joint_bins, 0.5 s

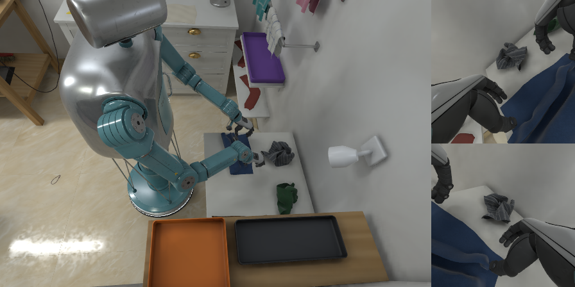R joints 29 10 -39 69 4 -53 40, 534 -118 49, -3 7 -100, 100 -1 -3, 44, tips 15 18 124, 21 76 125, 4 76 125. L joints 31 8 -49 71 0 -57 51, 509 60 51, -4 -6 -100, -100 0 4, 44, tips 15 -18 124, 21 -76 125, 4 -77 125. Torso joints 366. Base. Camera 239 -595 1079, 10 50 -86, 99 -7 8

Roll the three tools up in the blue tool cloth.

139 118 126 93 114 146 130 117 128 128 128 128 128 128 128 128 128 131 122 124 108 112 138 132 116 128 128 128 128 128 128 128 128 128 128 128 128 128
